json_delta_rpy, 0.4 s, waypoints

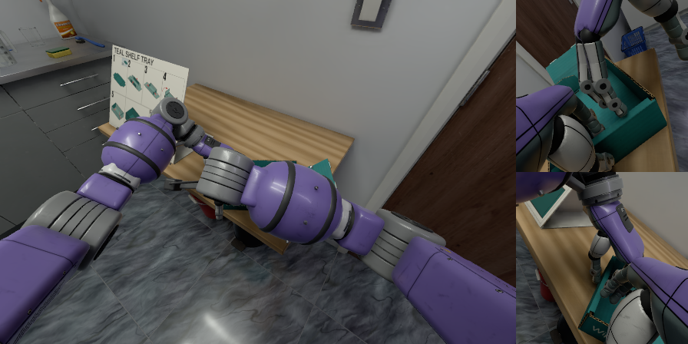R 478 87 69, -1 16 -99, 100 -4 -2, 82, tips 15 -2 124, 21 95 125, 4 96 125, -13 96 121. L 575 98 35, -2 -6 -100, 13 99 -6, 7, tips 15 -38 124, 20 -60 126, 4 -59 124, -12 -62 120. Base. Head 0 46. Camera 176 0 476, 70 0 -72, 0 -100 0

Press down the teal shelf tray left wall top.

{"right": {"position": {"x": -7.6, "y": -16.9, "z": 22.7}, "rotation": {"roll": -1.1, "pitch": 2.6, "yaw": 1.5}, "thumb": {"thumb_x": 0.0, "thumb_y": 2.0, "thumb_z": 0.0}, "index": {"index_x": -0.8, "index_y": 2.3, "index_z": 0.6}, "middle": {"middle_x": 0.0, "middle_y": -0.5, "middle_z": 0.0}, "ring": {"ring_x": 0.0, "ring_y": -2.0, "ring_z": 0.0}}, "left": {"position": {"x": 2.4, "y": -0.1, "z": 26.3}, "rotation": {"roll": -0.1, "pitch": 0.1, "yaw": 0.0}, "grip": 0.14, "thumb": {"thumb_x": 0.1, "thumb_y": 4.5, "thumb_z": -1.0}, "index": {"index_x": 0.0, "index_y": -5.2, "index_z": -0.3}, "middle": {"middle_x": 0.0, "middle_y": -5.2, "middle_z": -0.3}, "ring": {"ring_x": 0.0, "ring_y": -6.3, "ring_z": 0.0}}, "base": {"forward": 0.1, "left": -0.1, "turn_left": 0.0}}
